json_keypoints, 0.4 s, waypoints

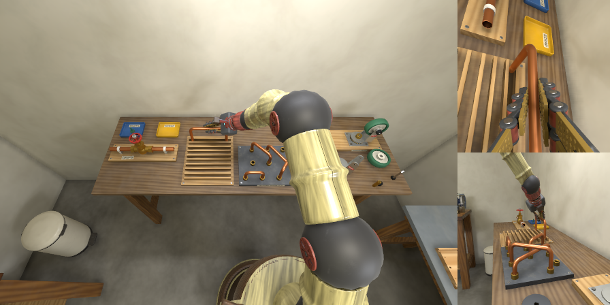R 649 481 987, 19 73 -66, 83 24 50, 13. Camera 48 216 1774, 52 14 -84, 27 -96 0
{"arm": {"points": [626.0, 394.0, 1066.2, 635.0, 477.3, 978.7, 662.7, 485.2, 995.4]}}

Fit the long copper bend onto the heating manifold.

{"arm": {"points": [631.9, 331.1, 1103.2, 637.7, 417.7, 1019.7, 653.8, 424.0, 1029.7]}}
